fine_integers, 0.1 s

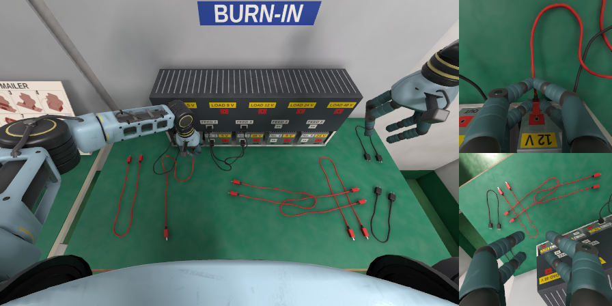R 390 -350 345, 1 0 -100, 42 91 0, 29, tips 18 -23 131, 19 23 131, -19 23 131, -19 -23 131. L 530 151 49, 7 1 -100, 4 100 1, 0, tips 19 2 130, 19 -7 131, -19 -10 130, -19 12 130. Base. Head 0 57. Camera 124 -1 650, 55 0 -84, 0 -100 0
38963,-35043,34524,6817,30596,53,2943,1835,-2307,13074,1857,2256,13087,-1857,2261,13100,-1857,-2287,13104,53003,15133,4908,639,30708,140,0,1891,176,12991,1857,-670,13122,-1857,-958,12981,-1857,1187,12972,0,0,0,-8,9883

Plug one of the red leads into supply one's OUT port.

38941,-35038,34533,6817,30595,54,2927,1835,-2365,13092,1857,2311,13073,-1857,2306,13082,-1857,-2306,13084,53752,15102,4900,649,30688,148,0,1887,-3689,9159,1857,4310,6654,-1857,3805,7232,-1857,-3715,7470,10,0,1,-9,9880
